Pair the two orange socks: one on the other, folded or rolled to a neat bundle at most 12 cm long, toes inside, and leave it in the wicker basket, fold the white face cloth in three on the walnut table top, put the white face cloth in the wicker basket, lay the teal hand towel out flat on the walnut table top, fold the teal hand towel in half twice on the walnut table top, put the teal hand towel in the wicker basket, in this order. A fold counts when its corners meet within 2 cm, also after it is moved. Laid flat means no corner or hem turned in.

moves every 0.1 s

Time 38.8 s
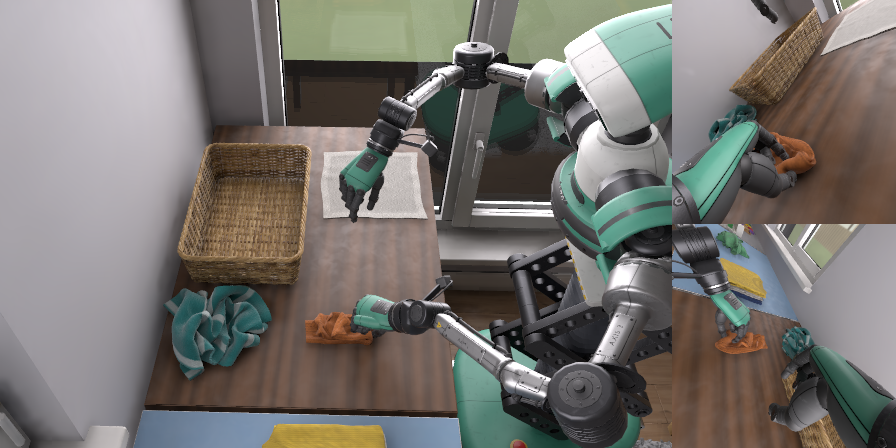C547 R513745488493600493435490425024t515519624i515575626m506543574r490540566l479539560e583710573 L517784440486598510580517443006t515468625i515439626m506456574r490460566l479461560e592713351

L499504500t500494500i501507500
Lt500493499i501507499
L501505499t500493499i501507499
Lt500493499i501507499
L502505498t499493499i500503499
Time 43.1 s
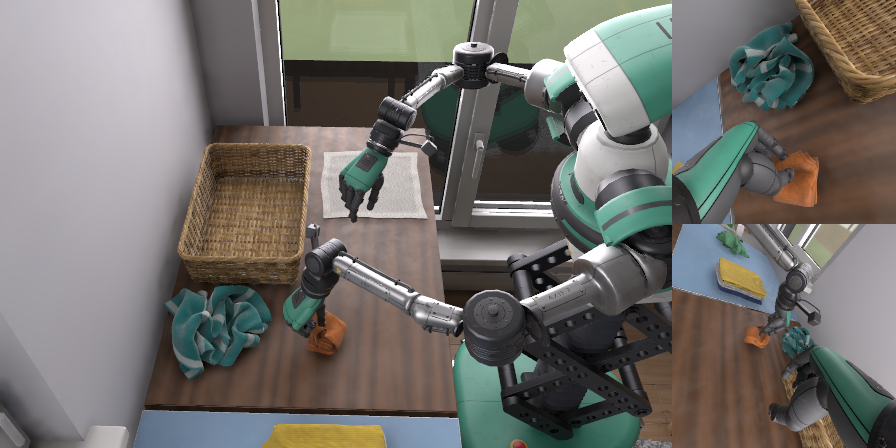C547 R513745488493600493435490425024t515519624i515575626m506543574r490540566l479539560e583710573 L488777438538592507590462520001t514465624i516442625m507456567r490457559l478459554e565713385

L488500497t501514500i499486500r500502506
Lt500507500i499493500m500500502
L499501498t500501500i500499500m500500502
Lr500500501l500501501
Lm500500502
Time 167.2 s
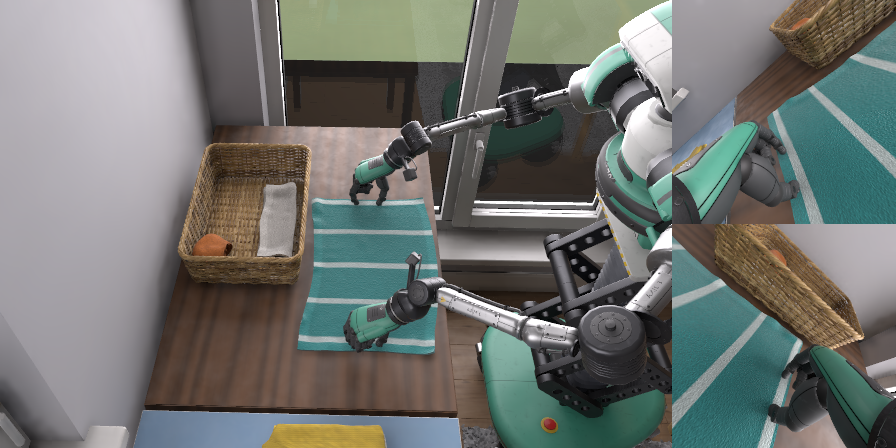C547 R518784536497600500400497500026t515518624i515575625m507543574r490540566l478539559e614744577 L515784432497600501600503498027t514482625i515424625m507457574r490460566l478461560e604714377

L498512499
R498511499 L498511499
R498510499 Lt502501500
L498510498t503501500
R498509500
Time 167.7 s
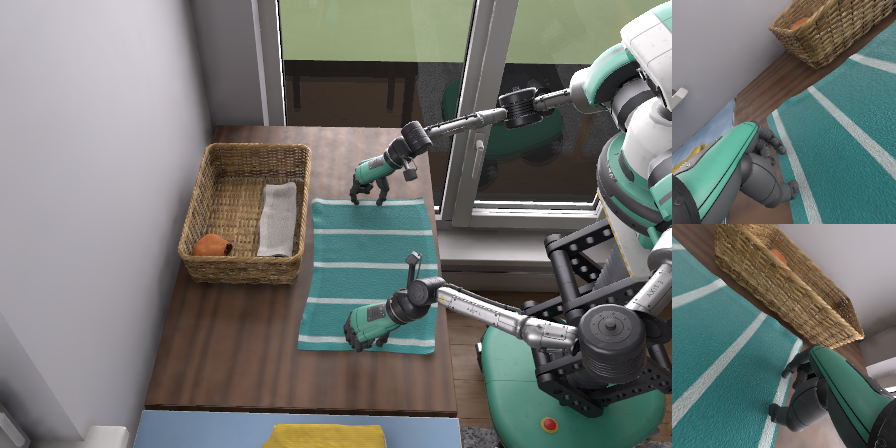C547 R518784536498600499400498500026t515519624i515576625m507543574r490540566l478539559e614744577 L515784432497600501600503498026t513482624i515425625m507457574r490460566l478461560e604714377

L498509498t504500500
Rt501499501i501499501 Li501501500
hold
Lt504500500
Rt500502500i500497500 Lt503498500i500502500
R498509499t500505500i500493500 Lt501496501i499504500
hold
R498508499t500506500i500493500 Li500505500
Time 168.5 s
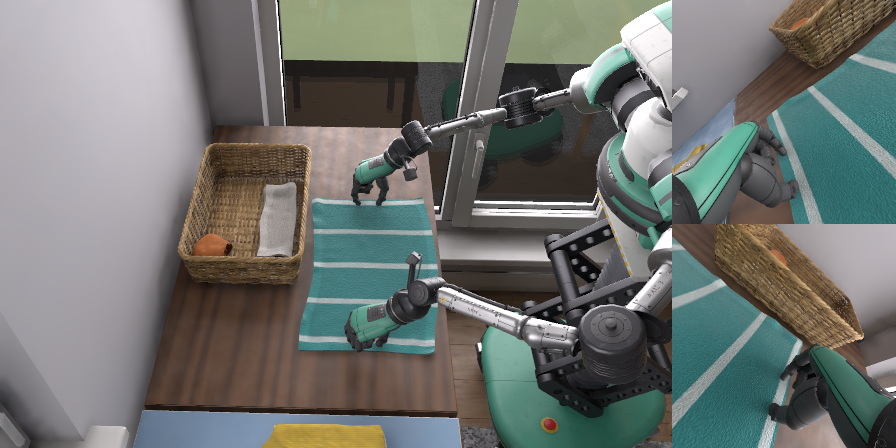C547 R518784536498600500400498500022t515520625i515570626m507543574r490540566l478539559e614744577 L515784432497600501600503498024t513481624i515427625m507457574r490460566l478461560e604714377

Ri500492499 Lt501495500i500505500
Rt500506499i500492499 Lt501494500i500505500
R498508500t501506499i501492499 L498509498t502494500i500505500
Rt501506500 Lt502499500i500505500
Ri501495500 Li500506500
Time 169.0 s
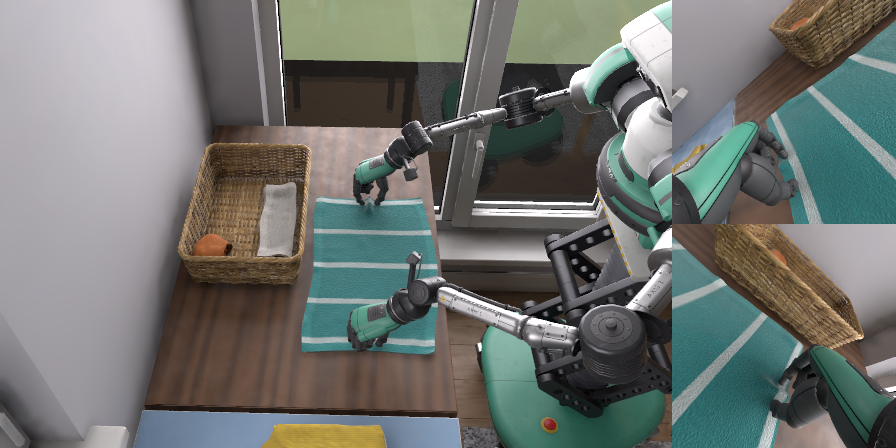C547 R518784536498600500400498500013t515524625i516561625m507543574r490540566l478539559e614744577 L515784432498600501600503498020t513480625i515434626m507457574r490460566l478461560e604714377

Rt500505500i500496500 L497508498i501506500
R498509500t500507499i500496500 Li501506500
Rt500508499i500495500 L498509498i501506500
R498508500t501502500i501495500 Li500506500
Ri501495500 Li500507500
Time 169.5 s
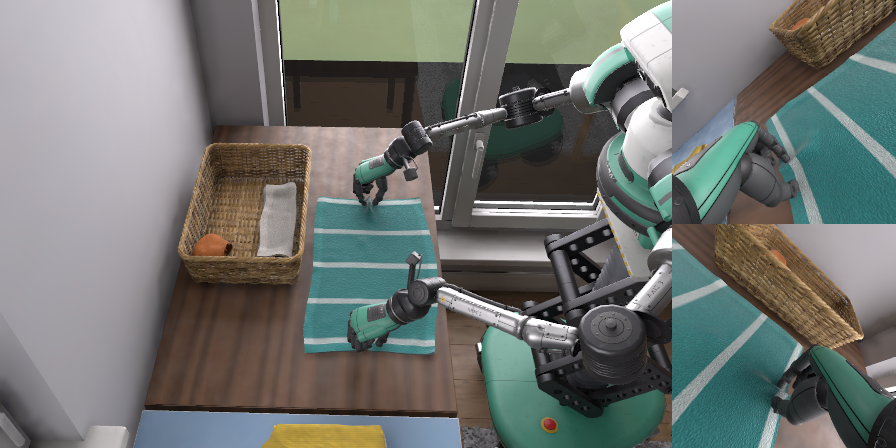C547 R518784536497600500400497500006t515529624i516556626m507543574r490540566l478539559e614744577 L515784432497600501600503498018t514481625i516441626m507457574r490460566l478461560e604714377

Ri501494499 Li501507500
Ri500494499 Li501508499
Ri500494499 Li501509498
Lt501492499i501508497m500500499
R498509499i501495499 Lt502485498i502512496m500500497r500499498l501500498
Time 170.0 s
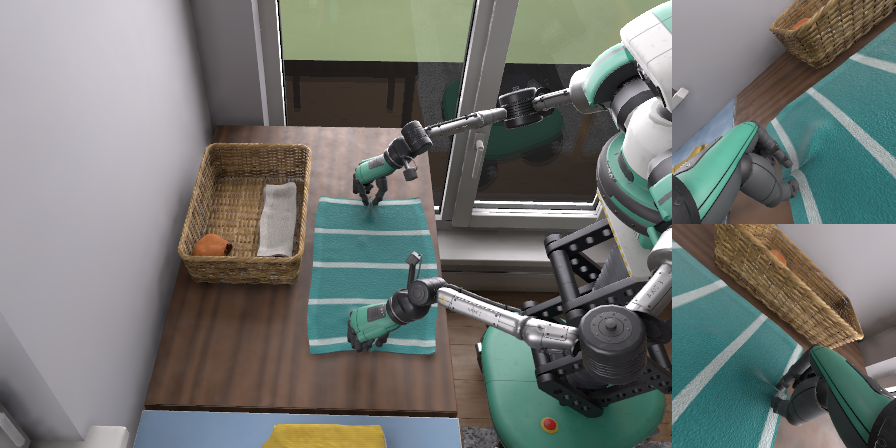C547 R518784536497600500400497500003t515528624i517550625m507543574r490540566l478539559e614744577 L515784432497600501600503498011t514480624i517452624m507457574r490460566l478461560e604714377

Rt501508499i501494498r500500499 Lt503479496i503515494r500500497
Rt501515496i502488495m500500497r500500497l501500498 Lt503481496i503513494m500500497l501500497
Rt502520494i503484493 Lt502482496i503514493m500500497r500500497
R498508499m500500497r500500497l501500497 Lm500500497r500500497l501500497
Rm500500497r500500497 Lm500500497
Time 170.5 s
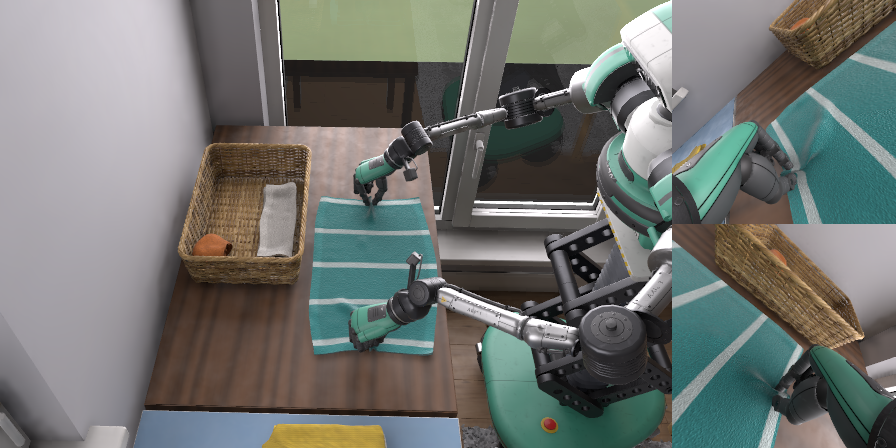C547 R518784536498600500400498500000t514531624i517548625m507543571r490540563l479539557e614744577 L515784432497600501600503498002t514472624i518455624m507457569r490460561l479461556e604714377

Rm500500497l501500498 Li503515493m500500497r500500497l500500498
Rt502518495m500500497r500500497l500500498 Lt502483495m500500497l500500498
Ri503484493m500500497l500500498 Lt502482495m500500497r500499497l500500498
Rm500500497r500501497l500500498 L497503498r500500498
Rt502520494i503483492m500500497r500501497l500501498 Lt502486497i502507497m500500501r500500501l500500501
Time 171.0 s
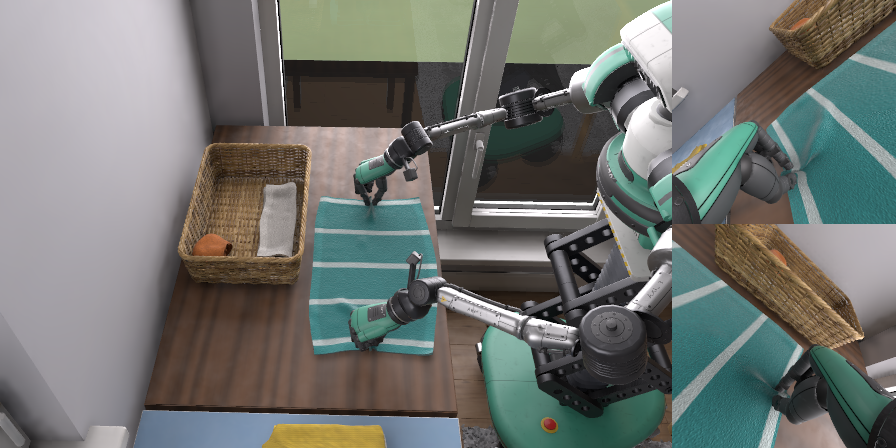C547 R518784536498600500400498500000t514531624i517547624m507543566r490540559l479539554e614744577 L515784432497600501600503498001t514472624i518455624m507457565r490460558l479461553e604714377

Rt502521494i503483492m500500497l500501498 Lt501493499i499493501m500500506l501501502
Rm500501498r500501498 L500503499t500498500i497484501r500500505l500501505
R498508500m500501498l500501498 L503503500t500500501i496479502m500500506l500500504
Rm500501499r500501499 L504503499i496483500m500500505r500500504
Rm500501499r499501499l500501499 L504503499t501502501i499493500m500500502l500500503
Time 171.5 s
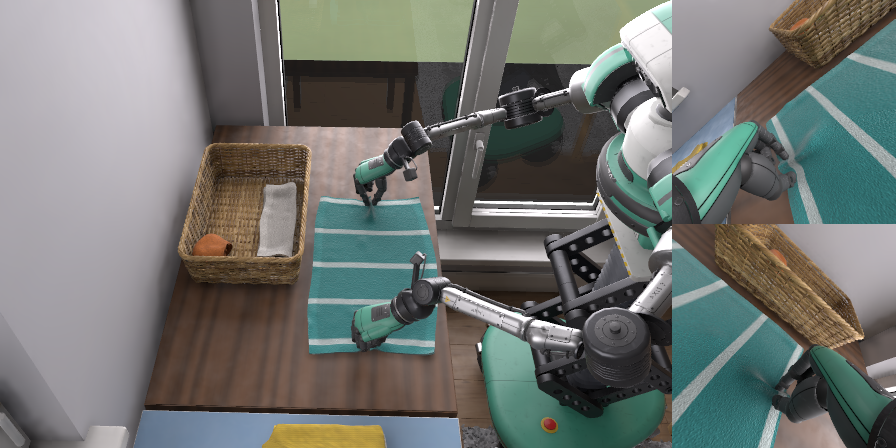C547 R518784536498600500400498500000t514532625i518548625m507545563r490542556l478541551e614744577 L517784432497600501600503498010t515470625i515434625m507457574r490460564l479461558e605714376

L503503499t501502500m500500501r500500502
Rr499501499 L503503500i500502500r500500502
hold
Rr500501500 L499504499t500498500i500499500
Lt500493499i501504499r500499500l500499499
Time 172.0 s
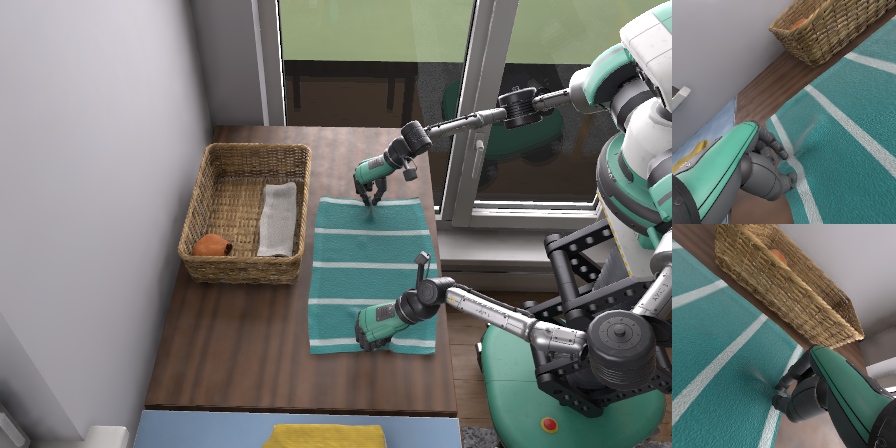C547 R518784536498600500400498500000t515532625i518548625m507545563r490543556l478542551e614744577 L519784432497600501600503498010t516470624i515434625m507457574r490460566l479461560e606714375

Lt500489497i501508498m500500497r500500497l501500497
Lt500489497i501510498
Lt501493498i501506499m500500497r500500497l501499497
L496504500t500499500i500501500m500500497r500500497l501499497
Lt500501501i500499501m500500497
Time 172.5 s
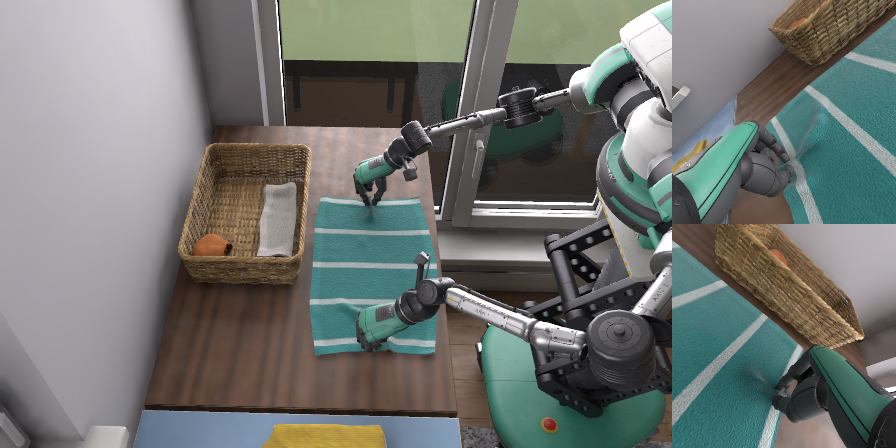C547 R518784536498600500400498500000t515532625i518548625m507545563r490543556l478542551e614744577 L519784432497600501600503498000t516461622i516442624m507457570r491460562l479460556e606714375

L496504500t500502501i500498501m500500497r499499497l500500498
L497504499t500502501m500499498r499499499l499499499
Lm499499500r499499500l499500500
Li499498500m499500502r500500502l500500502
L497502500t499502501
L498497500499500499500t499506501i499495501m500500502r500500502
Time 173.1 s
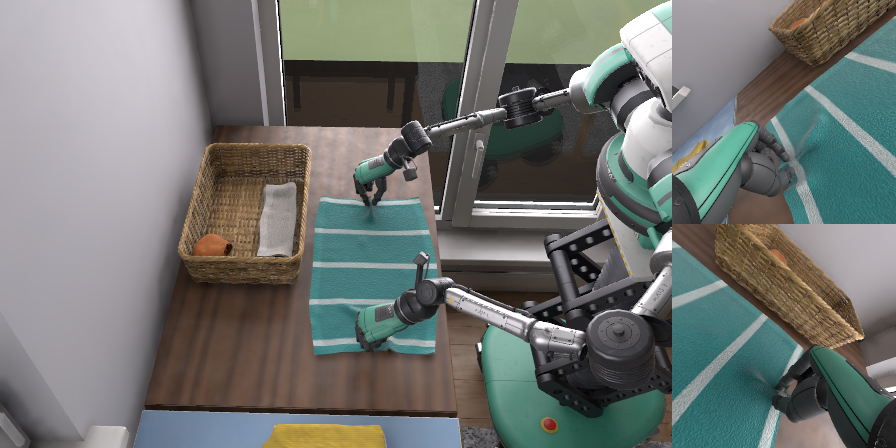C547 R518784536498600500400498500000t514532625i518548625m507545563r490543556l478542551e614744577 L519784432497600500600503498001t515464624i516439625m506456569r490459562l478460556e606714375

L500491500499500498500t499513501i499490501m500500502r500500502l501501502
L508489499500501498500t500517501i499487501m500499503r500500504l501501503
L519490498m500500502r500501503
L532496498m500500502r500500502l500500502
L539501498500500499500m500500502r500500501e519492484
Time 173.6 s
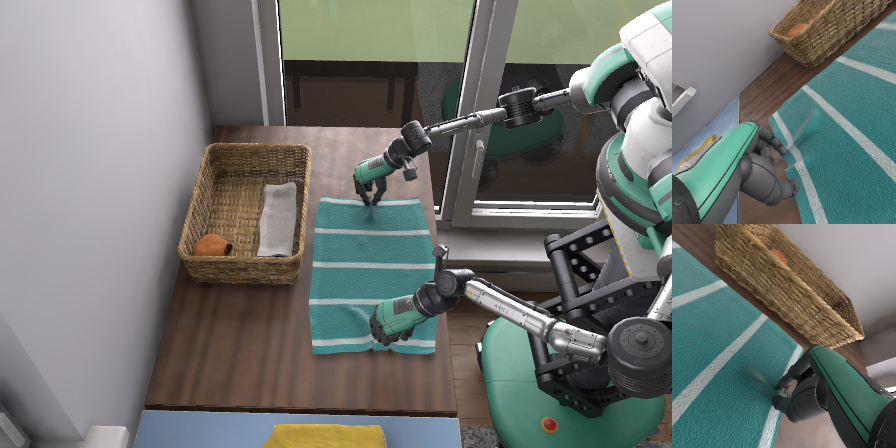C547 R518784536498600500400498500000t514532625i518548625m507545563r490543556l478542551e614744577 L530778432499600500600501497025t515481625i515425626m506456572r490460565l479461559e612712370

L533507499m500500502
L521511499
L510517499
L503519499
L502516500
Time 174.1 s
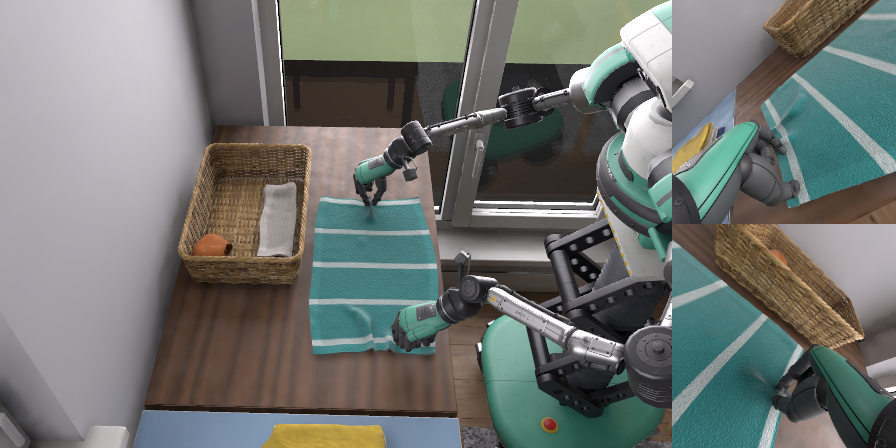C547 R518784536498600500400498500000t514532625i518548625m507545563r490543556l478542551e614744577 L540784431499600500600501497026t515482625i515425626m506456574r490460566l479461560e618711366

L503510500
L506506499t500500499
L508506499
L508506499t500502499
L508505499t500503500i501501499
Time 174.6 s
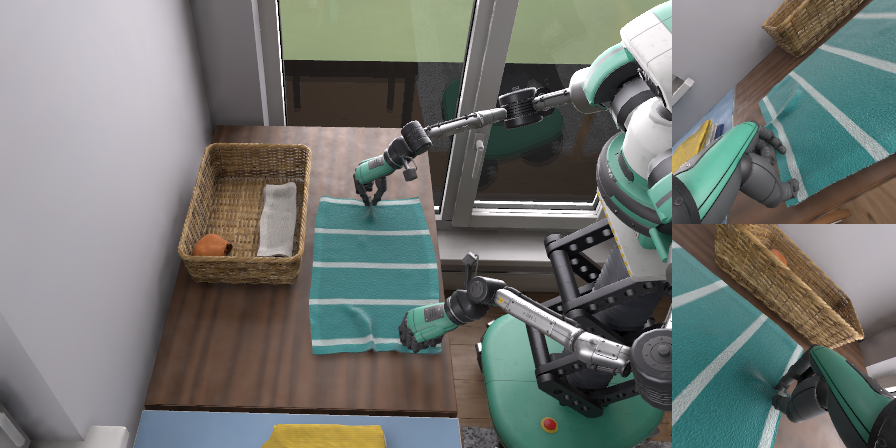C547 R518784536498600500400498500000t515532625i518548625m507545563r490543556l478542551e614744577 L544784432498600500600502497026t515480624i514424626m506456574r490460566l479461560e620712365

L508504498
L507502498i501502499
L504493499
L497485500t500498500i500503500
L482486500500500499500t501492500i500506500m500500498r500500498l500500498
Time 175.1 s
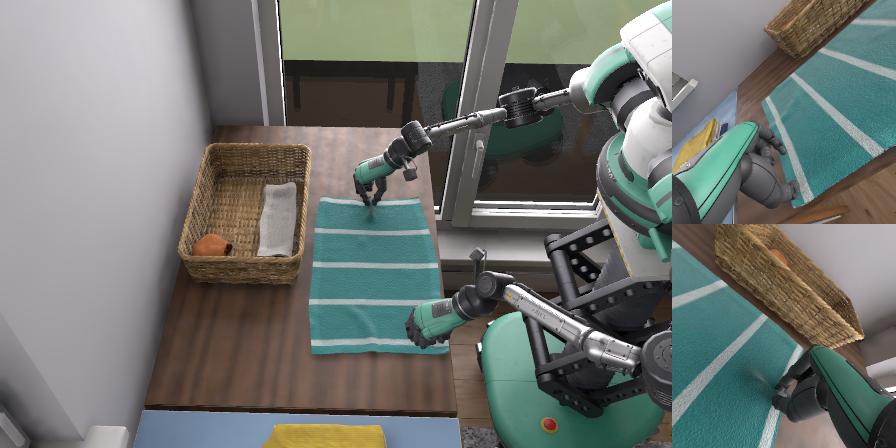C547 R518784536498600500400498500000t515532625i518548625m507545563r490543556l478542551e614744577 L546779431499600500600501497026t515481624i516426625m506456574r490460566l479461560e622710363

L467493500t500500501i499499500m500501500r500500501l501500500
L456499500t500502500m500500501r500500501e472499517
L453502501r500500501l500500501
L458502501
L466503500
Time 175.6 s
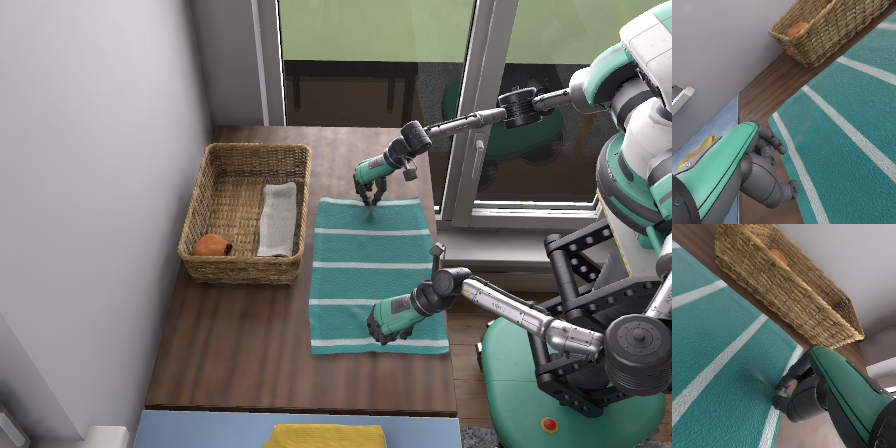C547 R518784536498600500400498500000t515532625i518548625m507545563r490543556l478542551e614744577 L525778432500600500600500497027t515482624i515425625m506456575r490460566l478461560e611711370

L479503499
hold
hold
hold
hold
Lt500497500i500502500
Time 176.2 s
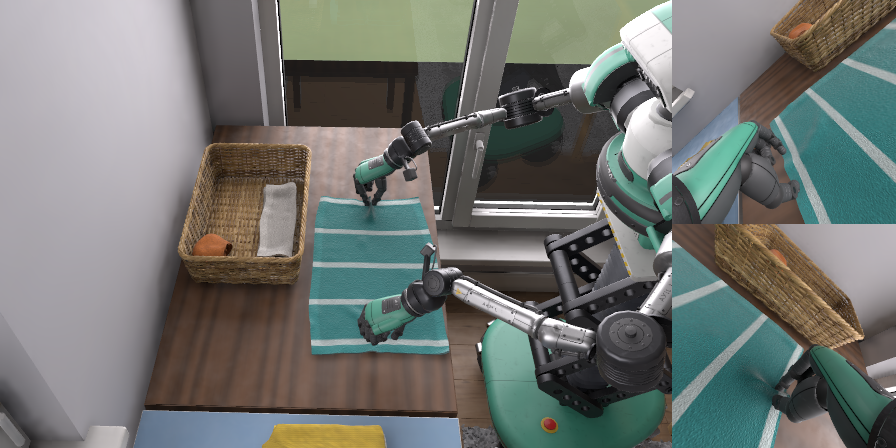C547 R518784536498600500400498500000t515532625i518548625m507545563r490543556l478542551e614744577 L522778432499600500600501497027t515482624i515425625m506456575r490460566l478461560e608711372

L498506500
L498509500500499500500t501492499i501507499m500500498r500500498l501500499
L497512499t500498500i500502500m500501500r499500500l501500500
L497513499500499500500t500495500i500504500m500500499r500500499
L497513499t500502501i500499501m500500501r500500501
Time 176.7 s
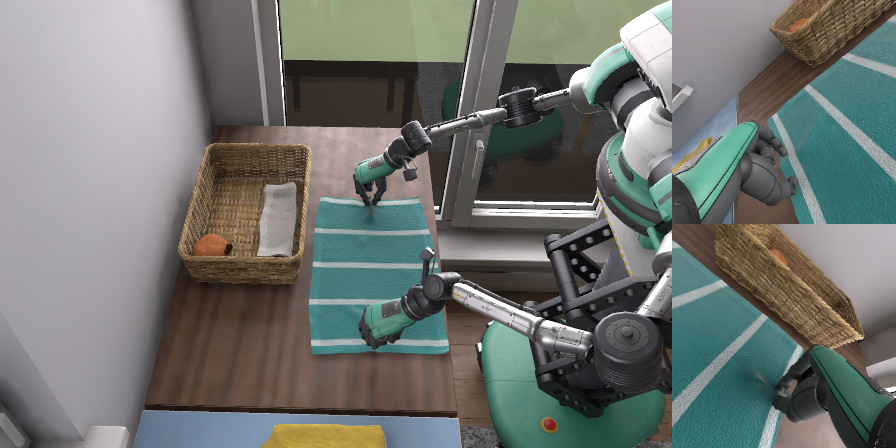C547 R518784536498600500400498500000t514532625i518548625m507545563r490543556l478542551e614744577 L522782432499600500600501498018t515476624i515429625m506457574r490460565l479461559e608713373

L497514500t500497500i500503500
L498512500t500503500i500499500
L498510500i500499500
L498508499
L498509499
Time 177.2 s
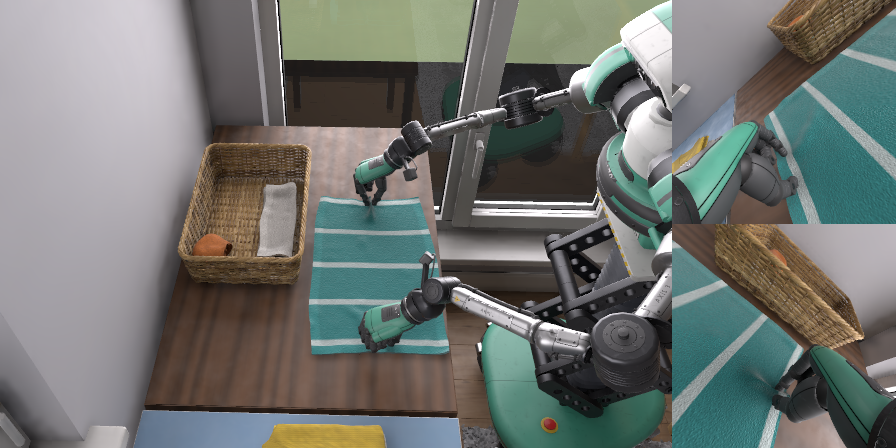C547 R518784536498600500400498500000t515532625i518548625m507545563r490543556l478542551e614744577 L522784432498600500600502498019t515477624i515429625m506456574r490460566l479461560e608714374

Lt500503501
hold
Li499498501
Lt500503501
Lt500504501
Li500497501
Lt501500500i500502500
Lt500496500i500506500
hold
Li500506500
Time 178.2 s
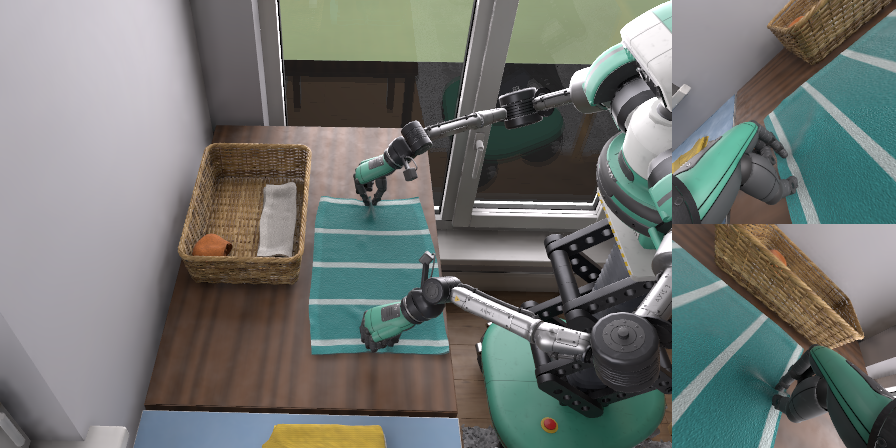C547 R518784536498600499400498500000t515532625i518548625m507545563r490543556l478542551e614744577 L522784432498600500600502498017t514476624i515432626m506456574r490460566l479461560e608714374

Lt501495500i501507500
Lt501495500i501507500
Lt501495500i501508499
Lt501495500i501509499
L499509499500500499500t501495500i501508499
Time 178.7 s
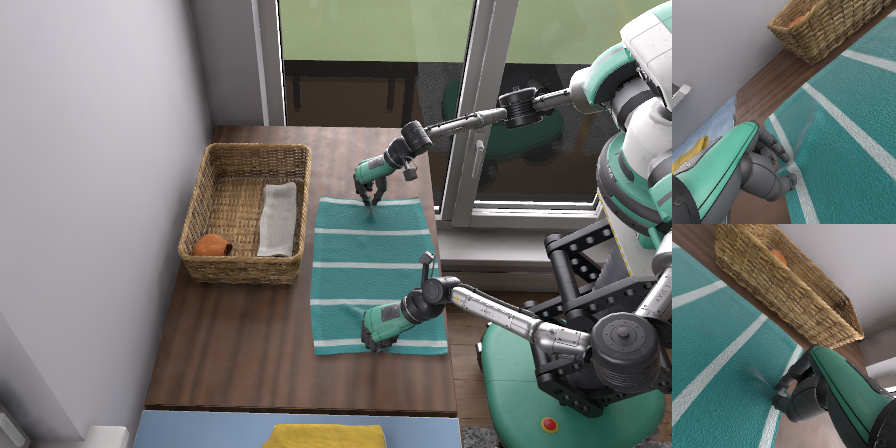C547 R518784536498600500400498500000t515532625i518548625m507545563r490543556l478542551e614744577 L522784432498600500600502498009t514472625i516440626m506456574r490460566l479461560e608714374

Lt501494500
L498509498t501494500i501506500
Lt501493500
Lt501498500i501506500
Li501507498
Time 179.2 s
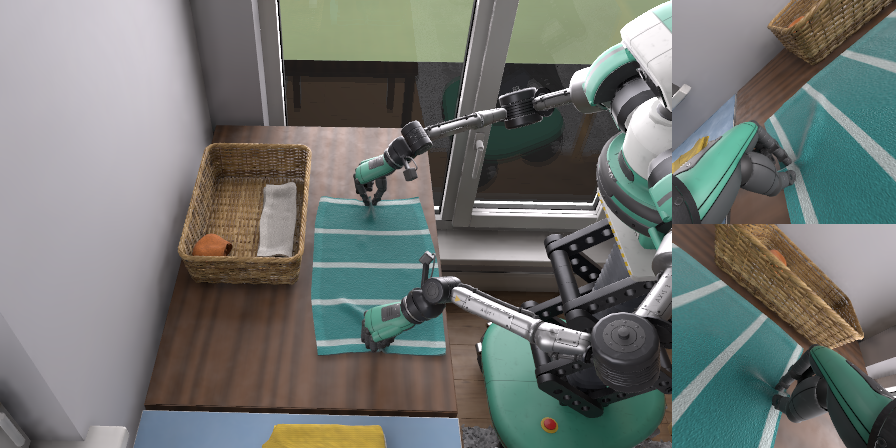C547 R518784536498600500400498500000t515532625i518548625m507545563r490543556l478542551e614744577 L522784432498600500600502498002t514468625i517446626m506456574r490460566l479461560e608714374

L498508498i501507498
Lt501492498i501505498
L499509499t502483496i502511496m500500497r500500498l500500498
Lt502477493i503517493r500500497l500500497
Lt502477493i503518492m500500497l501500497
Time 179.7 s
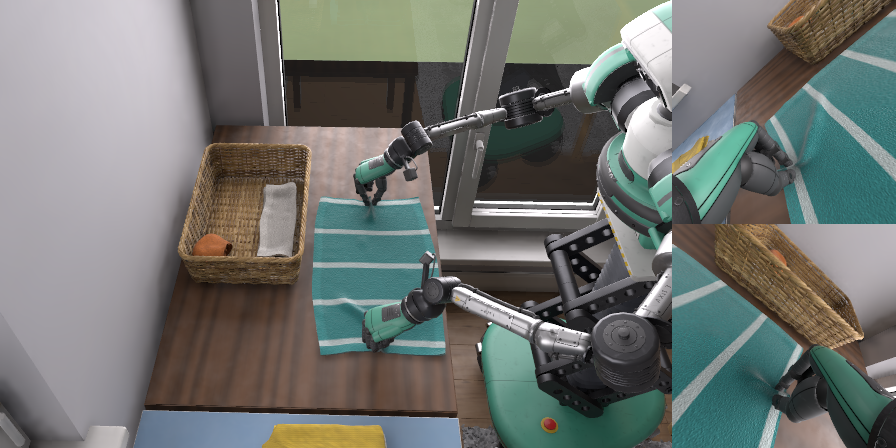C547 R518784536498600500400498500000t515532625i518548625m507545563r490543556l478542551e614744577 L522784432498600500600502499000t515466625i517450625m506456572r490460564l479461557e608715374

Lt502477493m500500497r500500497l501499497
Lm500500497r500500497
Lm500500497l500500498
Li504520491m500500497r500500497l500500498
R498507500 L497507498m500500497l500500498
R500501500 L497501497m500500497r500499497l500499498
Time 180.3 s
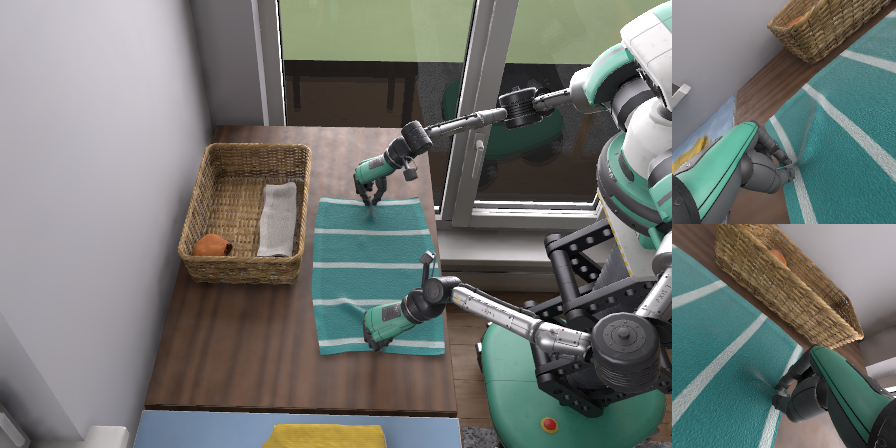C547 R518784536498600500400498500000t515532625i518548625m507545563r490543556l478542551e614744577 L522784432498600500600502498000t514464625i516448626m506456567r490460559l479460554e608715374

R502492501500499499500 L497492497500501499500m500500497l500499498
R506476501500498499500 L497477497500502499500r500499498
R510461501501497499500 L500463497500503499500m500499498r500499498
R517457501501496499500 L507458496500504499500l500499499
R523459499500496498500 L514459497501505498500r499499499
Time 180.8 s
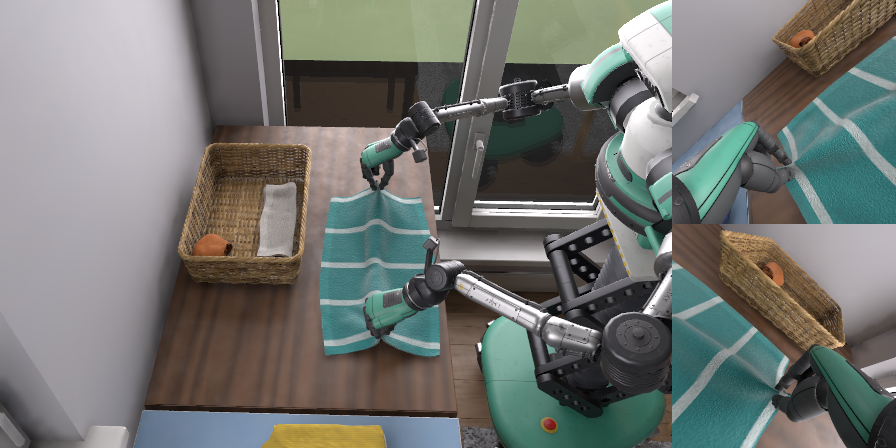C547 R524769537499600500400499496000t515532625i518548625m507545563r490543556l478542551e614740582 L524770431499600500600501494000t514463625i516447626m506455563r490459556l478459552e611709370

R528462498500495498500 L523462498501505499500r499498499
R532465498500494499500 L531465498500506499500
R536468498500494499500 L536468498500506499500e522484485
R538470498500494498500 L538471498500506499500e522484487
R540478497500492497500 L540480498500508497500
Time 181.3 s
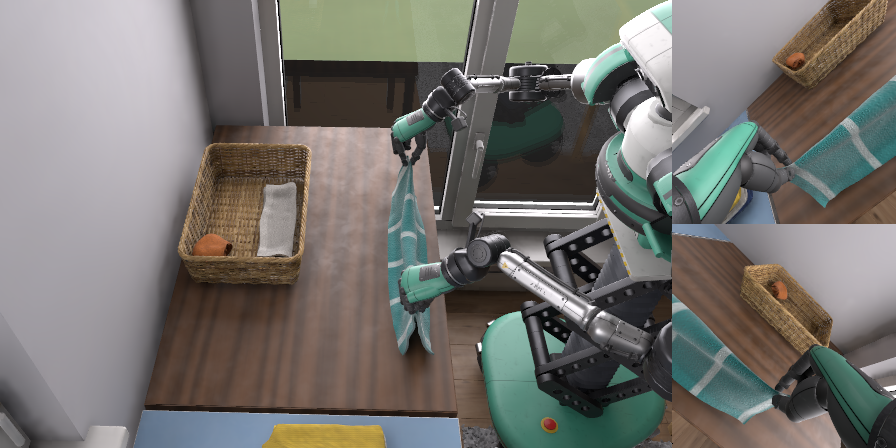C547 R542749537500600501401500486000t515532625i518548625m507545563r490543556l478542551e620733592 L541750430499600500599501484000t514463625i516447626m506455563r490457556l478458551e624702361

R542489496500491496500 L543490498500509496500
R543499496500491495500 L545499499500510495500
R543507496500491495500e548470533 L545508499499510495500
R535519496500492497500 L537519498500508496500
R523529496499494499500 L526530498501506498500
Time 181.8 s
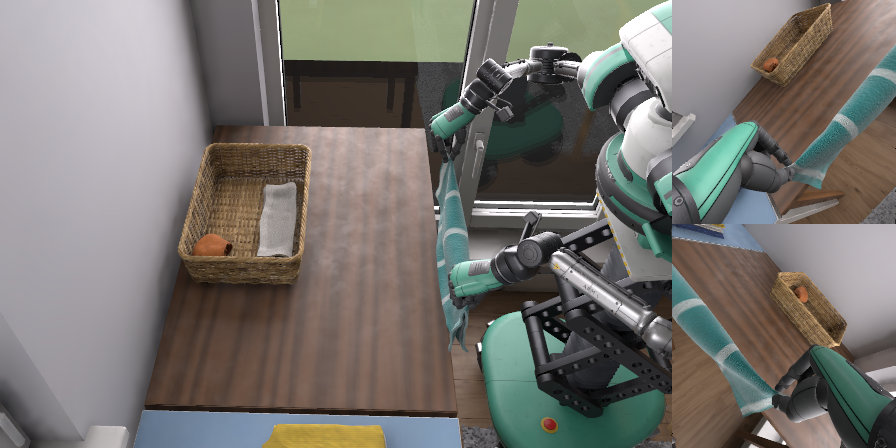C547 R566750537504600502405505470000t515532625i518548625m507545563r490543556l478542551e635726602 L564750430505600498595495468000t515463625i516447626m506455563r490457556l478458551e641699356

R509540496499497501500 L511540499501503501500
R496546497499500503500 L498546499501500503500
R483544499498503504500 L484544499502498504500
R472539500498505505500 L473538499502496505500
R462532501499507505500 L463532499502493506500
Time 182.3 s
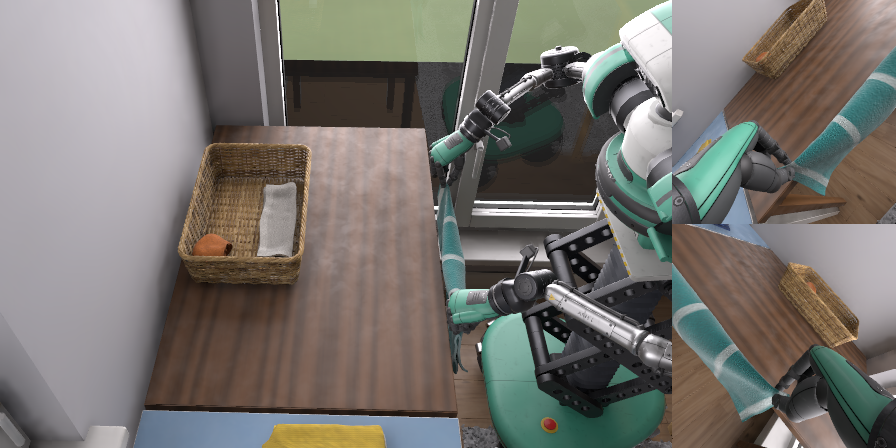C547 R563770536498600499405498470000t515532625i518549625m507545563r490543556l478542551e642731602 L562771430499600500595501469000t515463625i516447626m506455563r490457556l478458551e639703356

R455527502499509506500 L456527499502491506500e465513512
R451522502499510506500 L451522500502491506500
R449518501500510506500 L449517500501491506500
R448513501500509506500 L448512500501492505500
R447509501500508506500 L447509500500492505500
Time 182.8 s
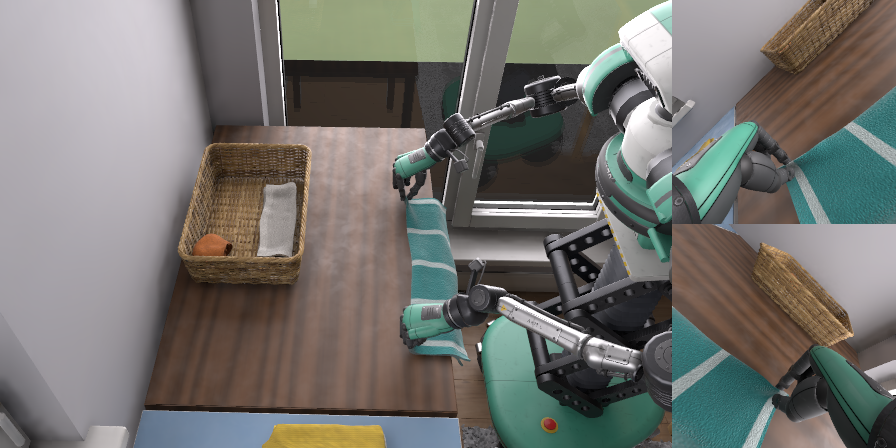C547 R538780537489599499402489486000t515533625i518549625m507545563r490543556l478542551e632745589 L537781431489599502598511484000t514463625i516447626m506455563r490457556l478458551e622711363

R446507501499506505500 L447507500500494505500
R446506502499505505500 L447506500501496505500e470507523
R448505502500503505500 L448505499501498504500e472504523
R452504501500501504500 L452504500500499503500e474503523
R462504501500500503500 L463504500500500502500
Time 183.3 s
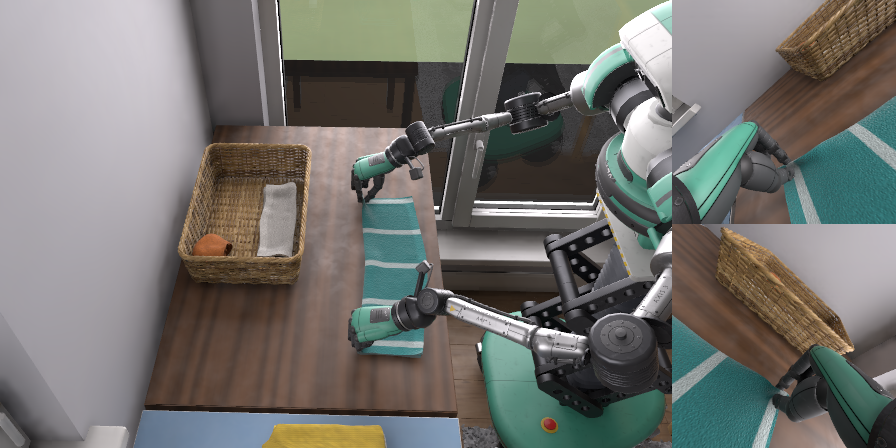C547 R512782537482598499402482492000t515533625i518549625m507545563r490543556l478542551e617748576 L510783431482598502598518491000t514463625i516447626m506455563r490457556l478458551e606715375

R474503500 L474503499500500502500
R486503500 L486503498
hold
L498504499
hold
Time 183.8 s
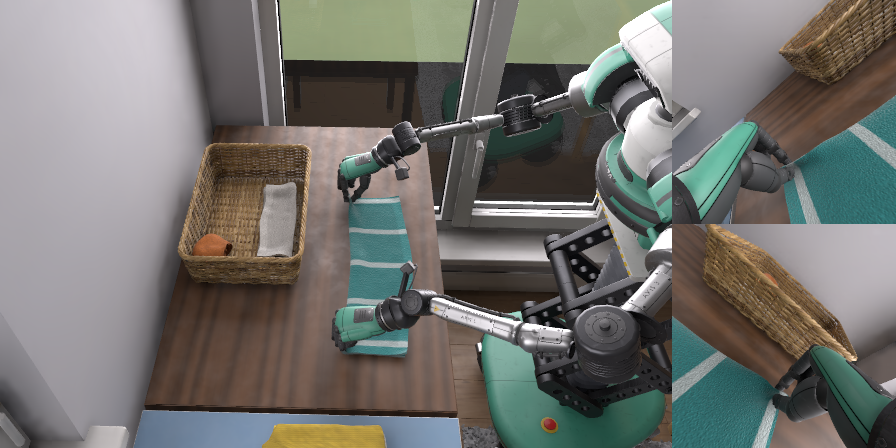C547 R505782537480598499402480492000t515533625i518549625m507545563r490543556l478542551e613747573 L504782431480598502597520491000t514463625i516447626m506455563r490457556l478458551e603716378

Lt502481493i504521491
R498503499t502511496i501492496m500499503r500499502l500499501 L497503499t502490496i502512496m500500502r500501502l500501501
R498502499t501497499i499511501m500498507r500498506l501498505 Lt501506499i500493500m500501507r500501503l500501503
R498500499t501487500i498518500m500499507 L497501499t501517500i499480500m500500508r500502508l501503506
R498498499t501485500i498525500m500500506r500499507l501499507 L497499499t501518499i499477499m500500506r500501505l501502507
R498496499t500485501i497523499m500500503r500499505 L498496499t501518500i499481499
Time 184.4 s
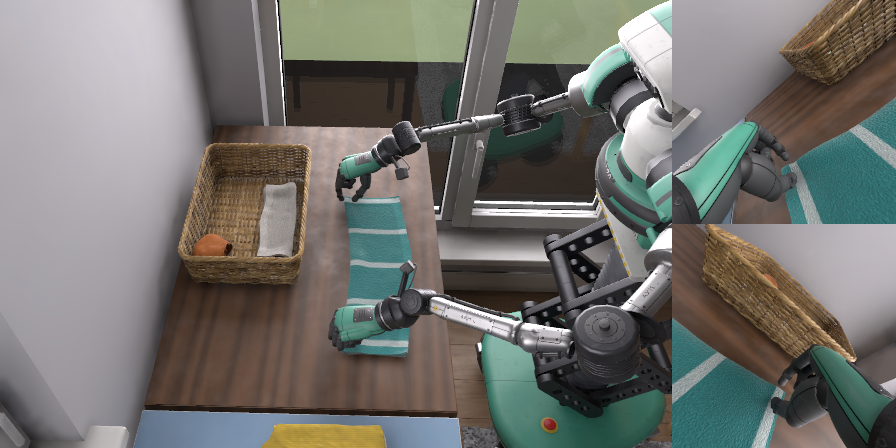C547 R505781537480598499402480492015t515524624i516565625m507544570r490541562l479539556e613747573 L504782431480598502597520491016t515475624i516432626m506456571r490459562l478461557e603716378

R498492499t500489500i499511500m500500502 L499492499t500512499i499493499m500500502r500500502
R501484500t500497500i500502500m500500503 L500485499500501500500t500504500m500501503r500500502
R505478500500499500500t500502500i500497501 L504480499500502499500t500498500i500502500r500500502l500500501
R514476503501497498500i500498500 L514478497499506497500i500501500r500500502
R525475505501495496500e520486533 L524479496499510496500
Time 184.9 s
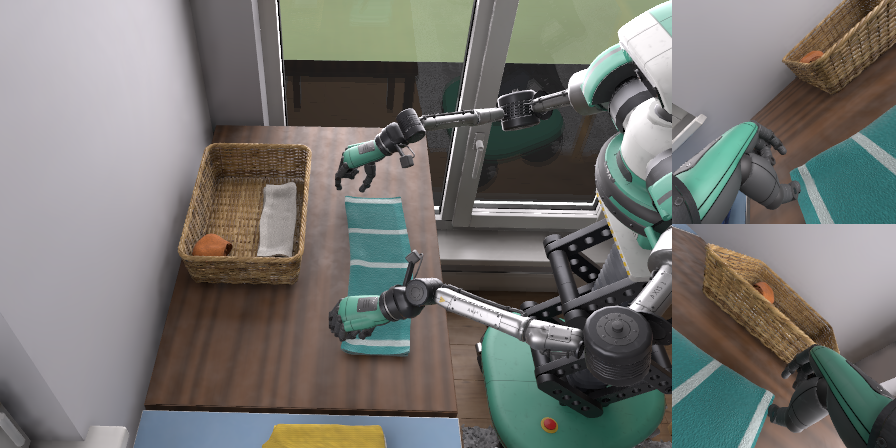C547 R508771538481598499402481490026t515518624i515575626m507544574r490540566l479540559e613744576 L507772431481598502597519486027t516482624i515425625m506457574r490459565l478461560e606712374

R535477507501494494500 L535482494498514494500r500501501
R542480507501492493500 L542486493498516493500
R545482508501491492500 L545488492498518492500
R545481508501491492500 L544487493498518492500t499499500
R543482508501492492500 L542488493498517493500
